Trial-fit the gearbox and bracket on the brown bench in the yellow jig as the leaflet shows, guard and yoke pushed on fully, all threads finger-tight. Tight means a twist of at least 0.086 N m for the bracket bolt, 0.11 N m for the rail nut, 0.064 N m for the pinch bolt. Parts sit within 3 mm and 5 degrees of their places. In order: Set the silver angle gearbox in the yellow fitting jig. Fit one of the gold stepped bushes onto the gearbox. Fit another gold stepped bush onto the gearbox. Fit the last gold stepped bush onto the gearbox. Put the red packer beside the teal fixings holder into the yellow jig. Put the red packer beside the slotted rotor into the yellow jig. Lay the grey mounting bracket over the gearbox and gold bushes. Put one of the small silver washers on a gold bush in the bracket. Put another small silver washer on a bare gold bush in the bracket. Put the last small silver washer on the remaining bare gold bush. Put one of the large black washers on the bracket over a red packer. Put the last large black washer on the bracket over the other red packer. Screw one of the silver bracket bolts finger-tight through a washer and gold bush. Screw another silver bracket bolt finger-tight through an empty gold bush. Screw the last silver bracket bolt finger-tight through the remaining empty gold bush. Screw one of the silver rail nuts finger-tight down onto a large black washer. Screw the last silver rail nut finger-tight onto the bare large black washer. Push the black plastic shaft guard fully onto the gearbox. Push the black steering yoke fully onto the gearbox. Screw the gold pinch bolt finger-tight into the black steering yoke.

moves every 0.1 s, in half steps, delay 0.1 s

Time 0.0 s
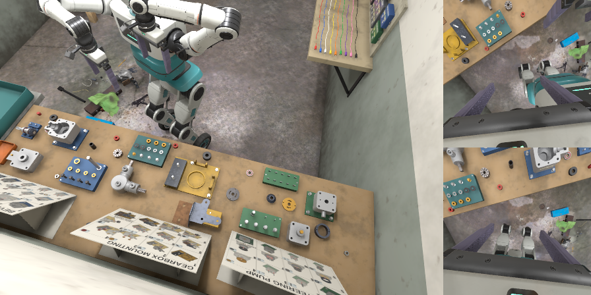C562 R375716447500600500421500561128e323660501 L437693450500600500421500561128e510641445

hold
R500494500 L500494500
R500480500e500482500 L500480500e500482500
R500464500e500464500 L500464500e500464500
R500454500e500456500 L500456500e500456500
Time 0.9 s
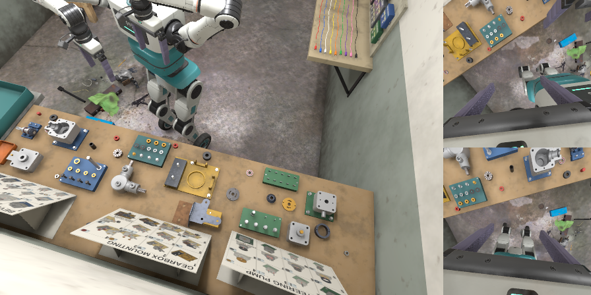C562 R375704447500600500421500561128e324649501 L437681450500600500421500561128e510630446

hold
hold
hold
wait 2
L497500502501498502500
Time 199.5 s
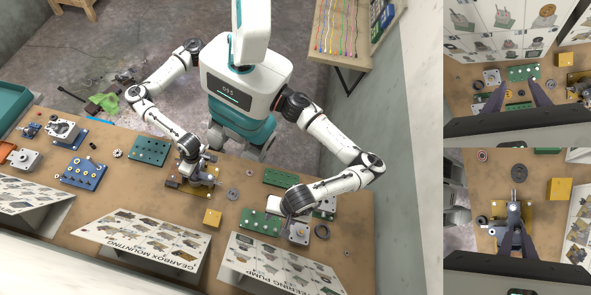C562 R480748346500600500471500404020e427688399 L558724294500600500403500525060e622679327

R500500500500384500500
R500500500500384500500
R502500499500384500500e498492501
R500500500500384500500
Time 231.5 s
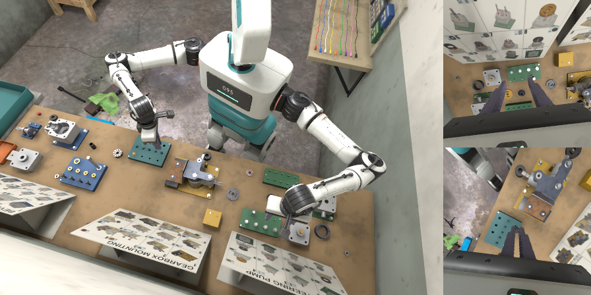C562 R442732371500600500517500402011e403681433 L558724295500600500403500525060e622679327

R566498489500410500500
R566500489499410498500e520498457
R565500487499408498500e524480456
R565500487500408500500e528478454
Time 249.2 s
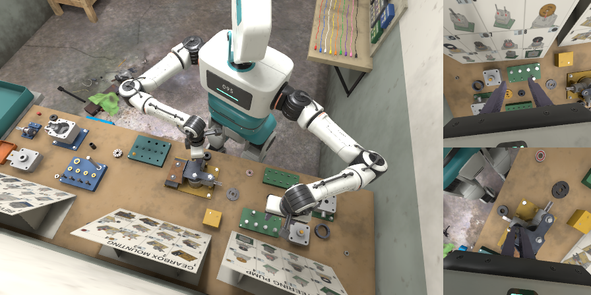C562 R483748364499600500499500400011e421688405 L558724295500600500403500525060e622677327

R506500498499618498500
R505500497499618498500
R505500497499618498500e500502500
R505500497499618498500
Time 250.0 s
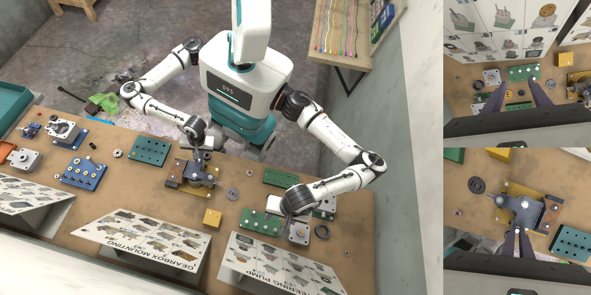C562 R483748364499600500402499519011e421690404 L558724295500600500403500525060e622678327

R502500496497618499500
R502500496497618499500
R502500496497618499500
R501500497499618498500
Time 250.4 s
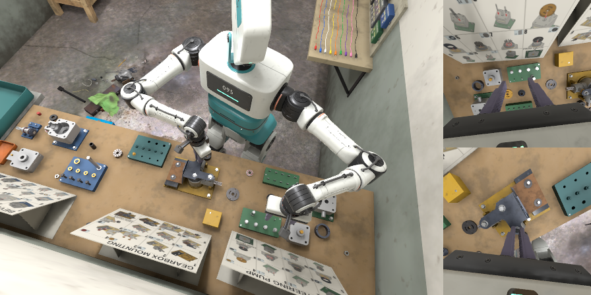C562 R484748364500600500451500587011e421691404 L558724295500600500403500525060e622678327

R501500497499610498500
R501500497499568498500
R501500497500524500500
hold
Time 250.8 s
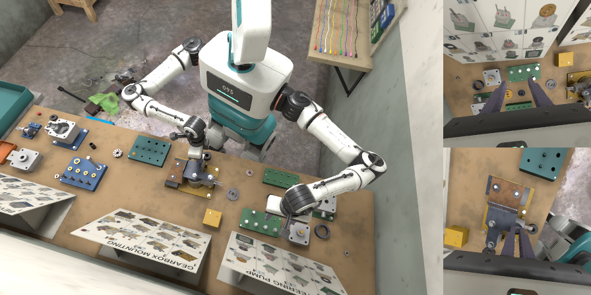C562 R484748364500600500512500599011e422693404 L558724295500600500403500525060e622678327

hold
R500500500498500501510
R500500500498500501509
hold
hold
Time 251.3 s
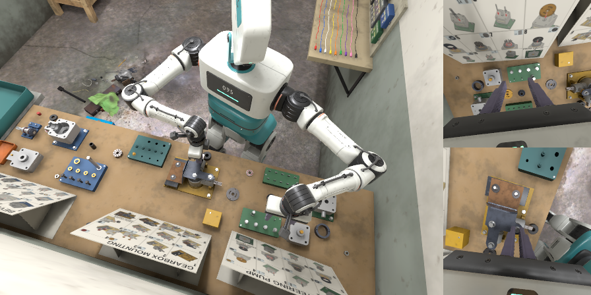C562 R484748364500600500513500599011e422693404 L558724294500600500403500525060e622678327

hold
hold
R500500500500492500500
R500500500500452500500e497492502
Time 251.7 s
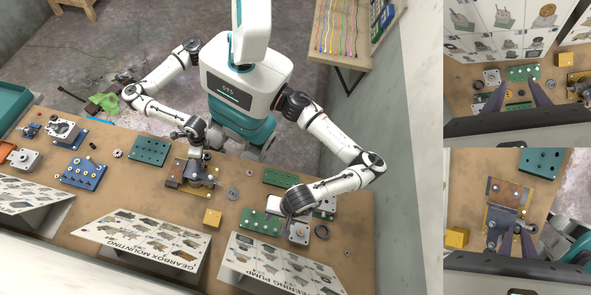C562 R484748364499600500512500599020e422693404 L558724294500600500403500525060e622678327

R500500500500408500500
R500500500500388500500
R500502500502384499500
R500500500500384500500
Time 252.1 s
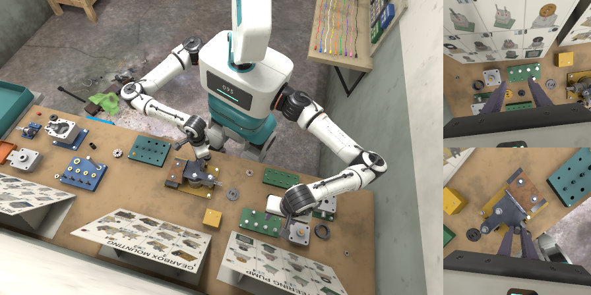C562 R484748364500600499448501585020e421692405 L558724295500600500403500525060e622678327

R500500500500384500500
R500500500500384500500e501484497
R500500500500384500500
R499500498498384501500
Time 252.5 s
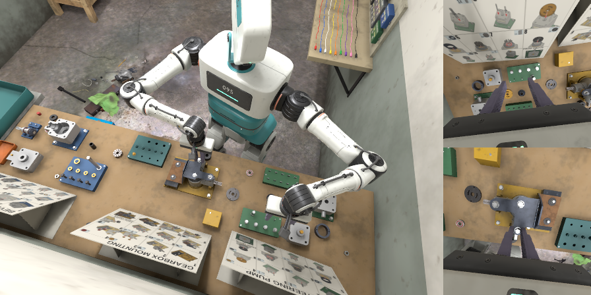C562 R484749364500600500401500515020e421690405 L558724295500600500403500525060e622678327

R500500500500384500500
R500500500501384502500
R500500500498384501500
R500500500500384500500
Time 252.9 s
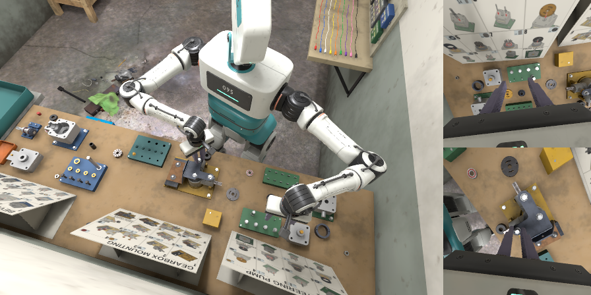C562 R484749364500600500425500434020e421689404 L558724294500600500403500525060e622678327

R500500500500384500500
R500500500500384500500e498490501
R500500500498384501500
R500500500498386501500
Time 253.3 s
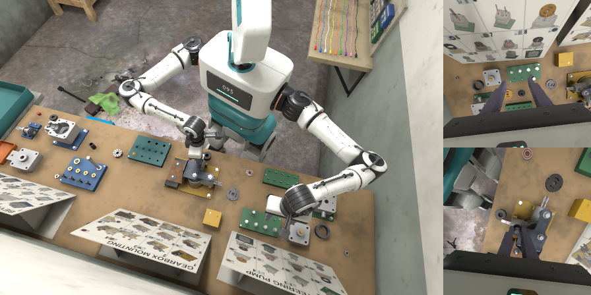C562 R484748363500600500503500400020e421688405 L558724294500600500403500525060e622678327

R500500500500384500500
R500500500500384500500
R500500500500384500500
R500500500500384500500
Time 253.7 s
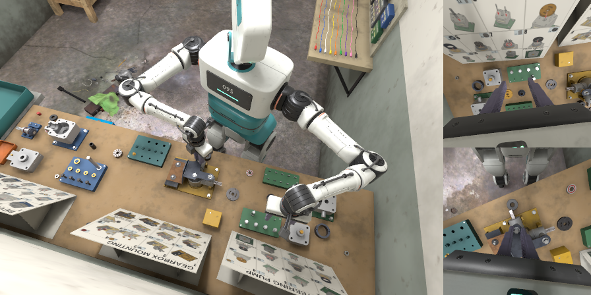C562 R484749364500600500578500438020e421687405 L558724294500600500403500525060e622678327

R500500500500384500500
R500500500498384501500
R500500500498392501500
R500500500500432500500
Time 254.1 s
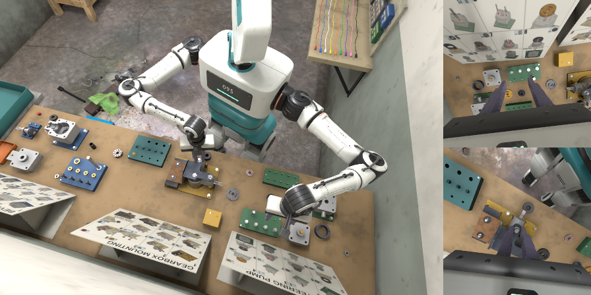C562 R484749364500600499598500519020e421687405 L558724294500600500403500525060e622678327

hold
hold
hold
R500500500500500500480
hold
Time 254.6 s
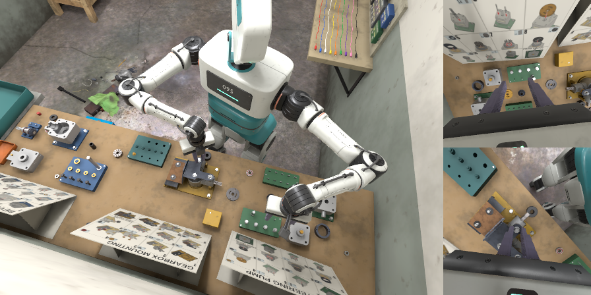C562 R484749364500600500592500538020e421687405 L558724295500600500403500525060e622678327

hold
hold
hold
hold
R503500501500526500500e499492498
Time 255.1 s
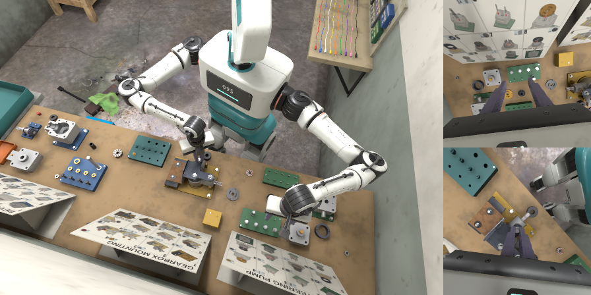C562 R483749363500600500592500538011e421686405 L558724294500600500403500525060e622678327

R503500501500572500500 Le500504500
R503500501500604500500
R503500501499616498500
R503500501499618498500
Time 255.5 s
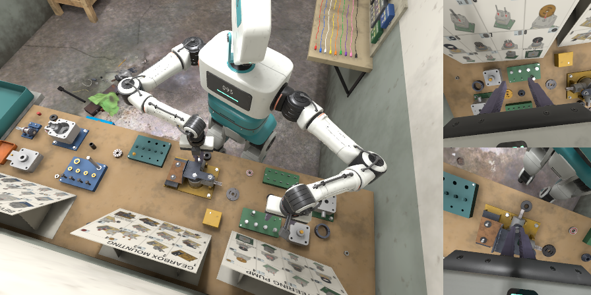C562 R483749363500600500599500483011e421685404 L558724295500600500403500525060e622678327

R503500501500616500500
R504500500501616497500
R504500500499618498500
R504500500499618498500
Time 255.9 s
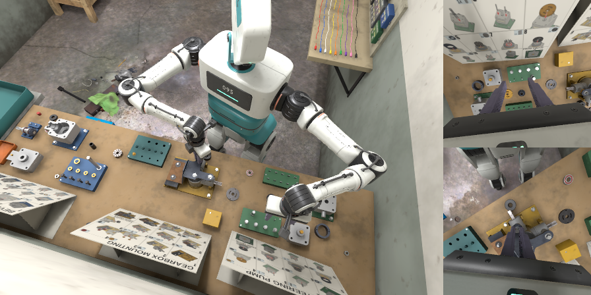C562 R483749364500600500551500414011e421686405 L558724295500600500403500525060e622678327

R504500500499618498500
R504500500499618498500
R506500498499616498500
R505500497499616498500e500502500
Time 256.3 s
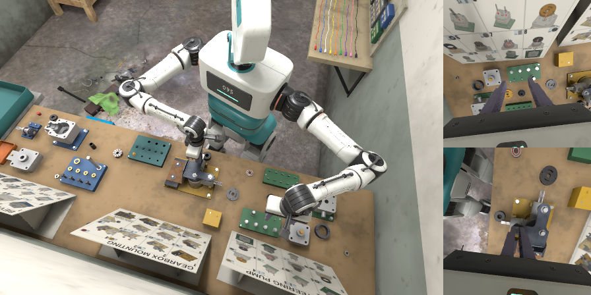C562 R483749364499600500466500406011e421688405 L558724295500600500403500525060e622678327

R505500497499618498500
R505500497499618498500
R505500497499616498500
R504500495497616499500e500502500
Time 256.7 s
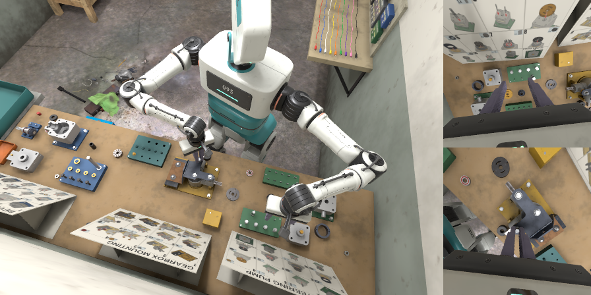C562 R483749364499600500406500465011e421689404 L558724295500600500403500525060e622678327

R502500496497618499500
R502500496497618499500
R502500496499618498500
R502500496499618498500
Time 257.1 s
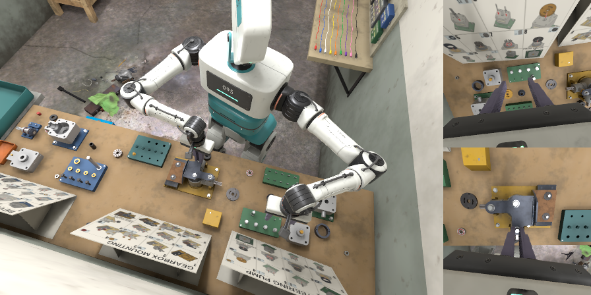C562 R483749364500600500413499549011e421690405 L558724295500600500403500525060e622678327

R502500496497618499500e500504500
R501500497497616499500
R501500497499616498500
R501500497500592500500
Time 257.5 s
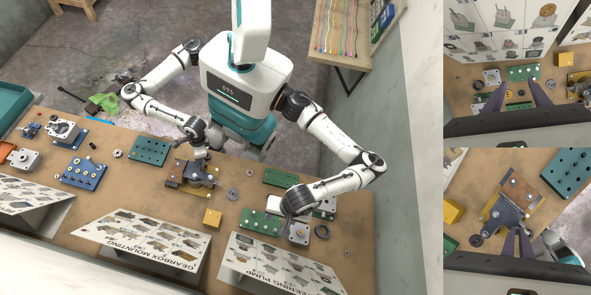C562 R484749364500600500482500598011e421692405 L558724295500600500403500525060e622678327

R501500497500544500500
hold
hold
R502500499500500500510
R502500499500500500509
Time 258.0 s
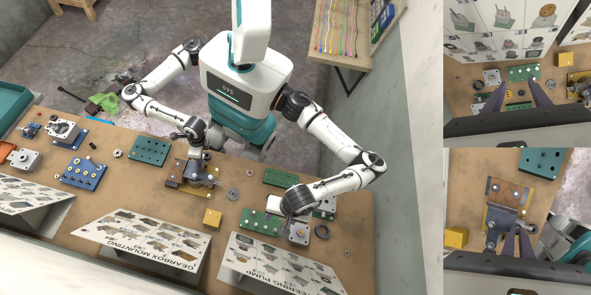C562 R484749364500600500513500599011e422693404 L558724295500600500403500525060e622678327

hold
hold
R500500500500492500500
R498500501500450500500
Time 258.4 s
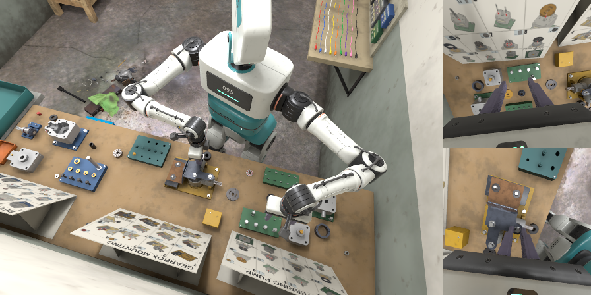C562 R484749363500600500512500599020e422693404 L558724294500600500403500525060e622678327

R498500501500408500500
R500500500500388500500e495488503
R500500500500384500500
R500500500500384500500
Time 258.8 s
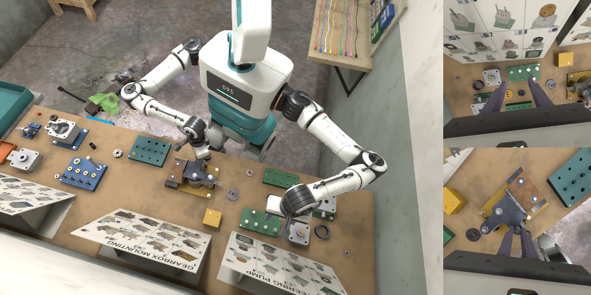C562 R484749364500600500447500585020e422692404 L558724294500600500403500525060e622678327

R500500500500384500500
R500500500500384500500
R500500500500384500500
R500500500500384500500
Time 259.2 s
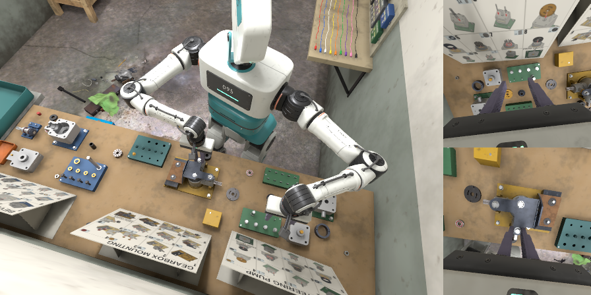C562 R484749364500600500401500514020e421690405 L558724295500600500403500525060e622677327

R500500500500384500500e501486497
R500500500500384500500
R500500500498384501500
R500500500498384501500
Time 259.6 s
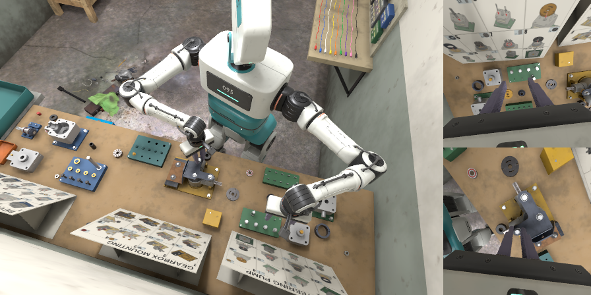C562 R484749364500600500425500433020e421688405 L558724294500600500403500525060e622678327

R500500500500384500500
R500500500500384500500
R500500500500384500500
R500500500501384502500e501490497
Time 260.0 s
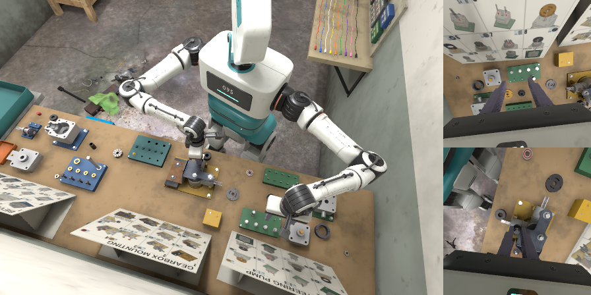C562 R484749364500600500503500400020e421688405 L558724294500600500403500525060e622678327

R500500500498384501500
R499500498498384501500
R500498500500386500500
R500500500500386500500
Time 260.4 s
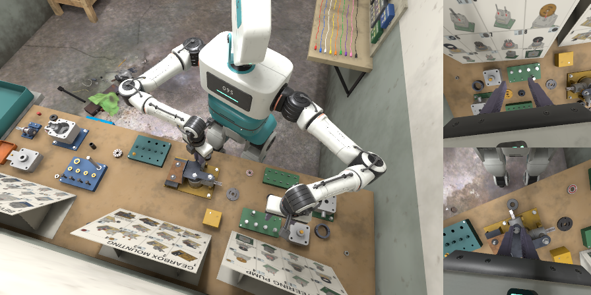C562 R484749364500600500579500438020e421687404 L558724295500600500403500525060e622679327

R500500500500384500500e500490500
R500500500500384500500
R500500500500392500500
R500502500500432500500
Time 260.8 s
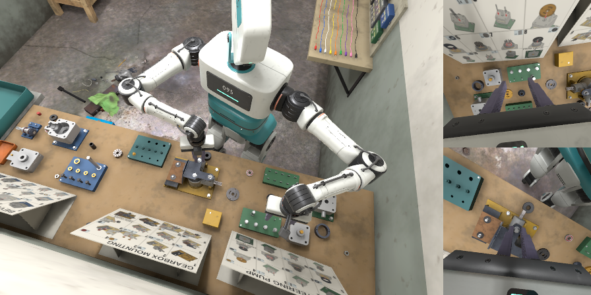C562 R484749364500600500598500519020e421686404 L558724295500600500403500525060e622678327

R500500500500476500500
hold
R500500500500500500500
hold
R500500500500500500480
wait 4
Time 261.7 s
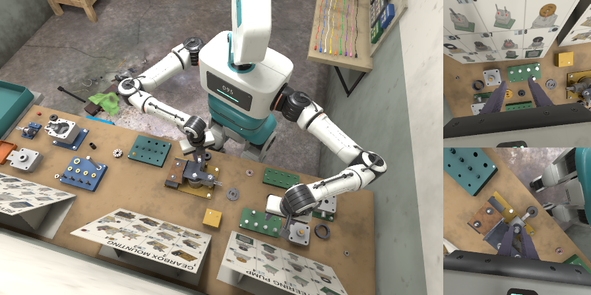C562 R484749364500600500592500539020e421686404 L558724295500600500403500525060e622678327

hold
hold
hold
R501500502500508500500
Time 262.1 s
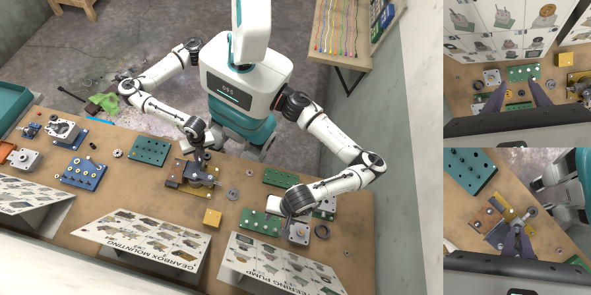C562 R483749363500600500592500539011e421686405 L558724294500600500403500525060e622678327

R501500502500548500500
R501500502500592500500
R503500501500612500500
R503500501500616500500e498502501
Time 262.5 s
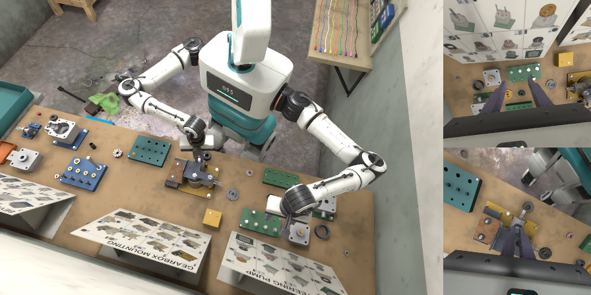C562 R483749363500600500600500494011e421686405 L558724294500600500403500525060e622678327

R503500501499618498500
R503500501499618498500
R504500500499618498500e498504501
R504500500501618497500
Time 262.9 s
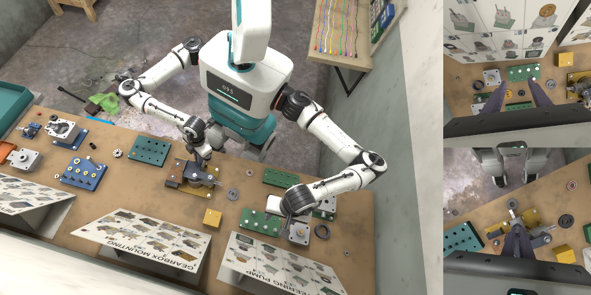C562 R483749364499600500560500420011e421687405 L558724295500600500403500525060e622678327

R504500500499618498500
R506500498499616498500
R506500498499616498500e500502500
R506500498499618498500
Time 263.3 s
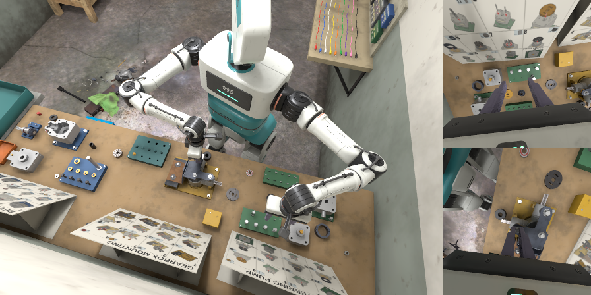C562 R483749364499600500477500403011e421688405 L558724295500600500403500525060e622678327

R505500497499618498500
R505500497499618498500
R505500497499618498500
R504500495497616499500e500502500
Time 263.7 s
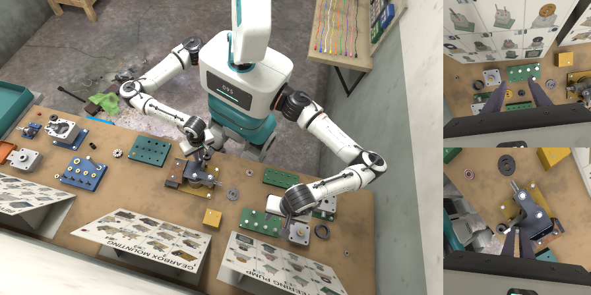C562 R483749364499600501410500456011e421689404 L558724295500600500403500525060e622678327

R504500495497616499500
R504500495497618499500
R502500496497618499500
R502500496497610499500
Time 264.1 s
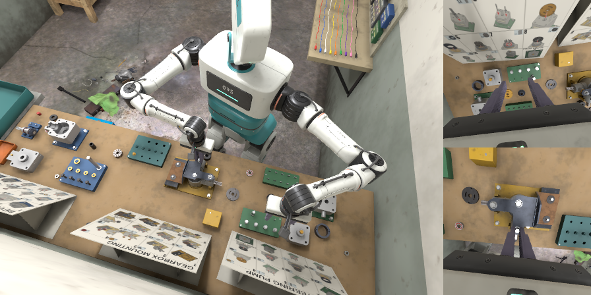C562 R483749364499600500408499540011e421690404 L558724295500600500403500525060e622678327

R502500496499570498500
hold
hold
hold
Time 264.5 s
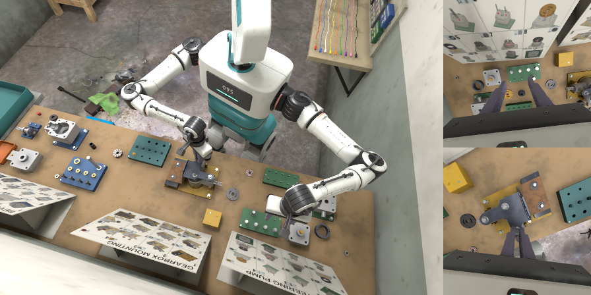C562 R484749364500600500431500573011e422692404 L558724295500600500403500525060e622678327

R501500497497504499512
hold
hold
hold
hold
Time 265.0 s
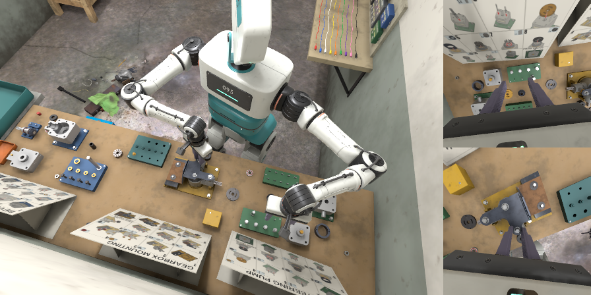C562 R484749364500600499432500574023e421692405 L558724294500600500403500525060e622678327

hold
R500488500e501486497 L510502496500492500471
R500472500 L523502492500482500500
R498448501e501460494 L548504486500468500500
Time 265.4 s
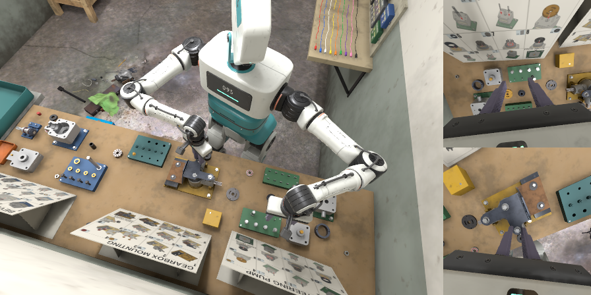C562 R483747364500600499433501574023e421691405 L559724294500600500402500521060e623678327

R492432505e494438502 L567508479500454500500
R474436514e480444520 L580508473500444500500e523498521
R451450524502500499537e465464541 L587510473500438500500
R426470537e453486560 L590512474500436500500
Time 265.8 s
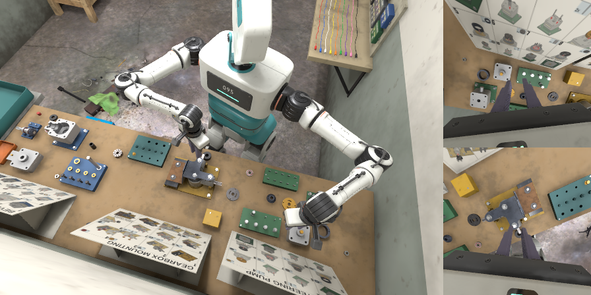C562 R480734366500600499432501574023e419680406 L574726289500600500401500485031e629679333

R413482546e445476582 L591510471500436500500
R408492549e447476592 L589510472500436500500
R405492548 L590510474499436498500
R405490548 L591510471499436498500
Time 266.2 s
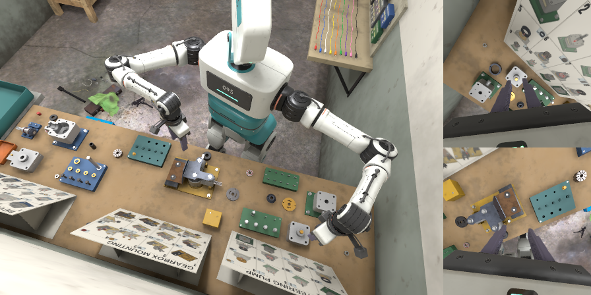C562 R461730375501600499432501574060e407676424 L594728283499600500420500440031e636680341

R407492547 L591510471499436498500
R407492547 L593510475499436498500
R406492550 L594510476500436500500
R408492549 L595510478500438500500
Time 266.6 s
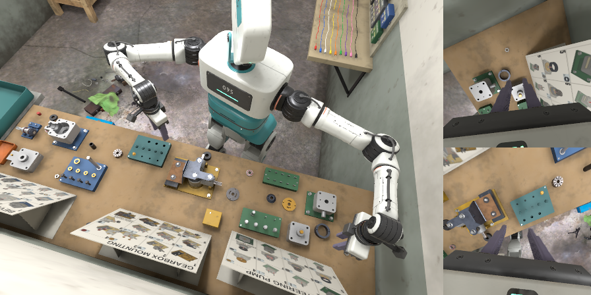C562 R440728386501600499432501574060e400677445 L614730277499600500458500409031e640681345

R407490547 L593512479499440498500
R406490545 L584518483499446498500
R406490545 L567526486499454498500
R405492548 L544542491499470498500
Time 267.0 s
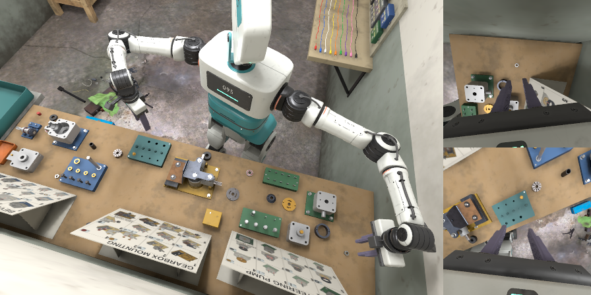C562 R420726396501600499432501574060e399679464 L633734273499600500500500400031e640680346

R408492549 L523556495499484498500
R415492545 L511560498
R425492538 L502560499
R446494527 L500562500
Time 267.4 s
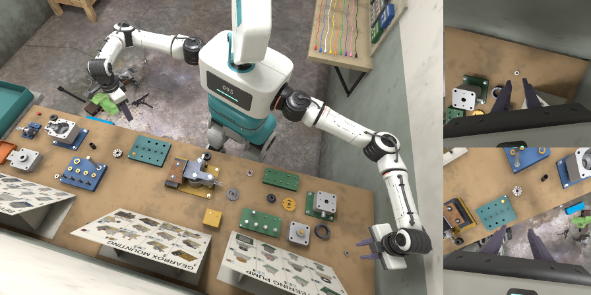C562 R400724406501600500433501574060e401680477 L638746272500600500512500401031e641681347

R467498516 L500562500500500500500
R485500507 L500560500
L500558500
R500500500501500502500 L500546500
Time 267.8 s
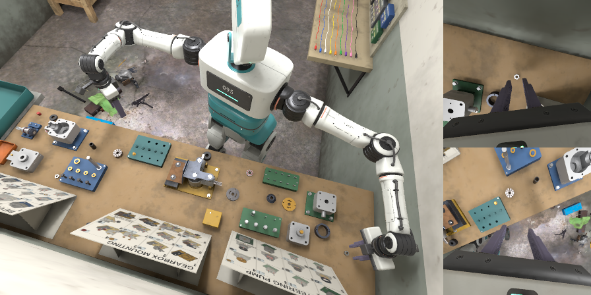C562 R394724410501600500432501574060e402680481 L638759272500600500512500401031e640681347

L499532498
L499518498
L500510500
hold
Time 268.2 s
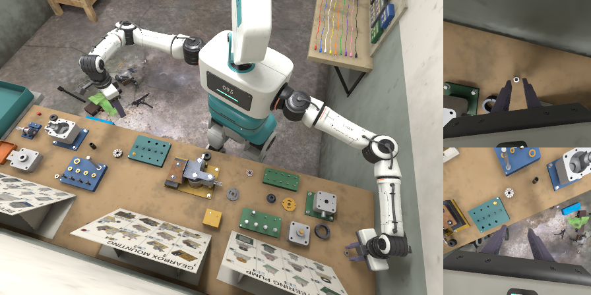C562 R394724410500600500432500574060e402680480 L638765272500600500512500401031e640681345

hold
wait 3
L498508501
L498518501
L498526501
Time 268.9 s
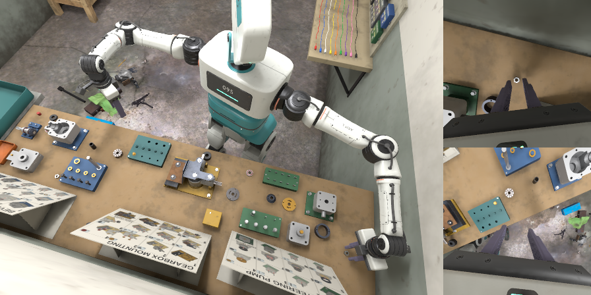C562 R394724410500600500432500574060e402680480 L638767272500600500512500401031e640682345

L499528503
L499524503
L500518500
L499510498
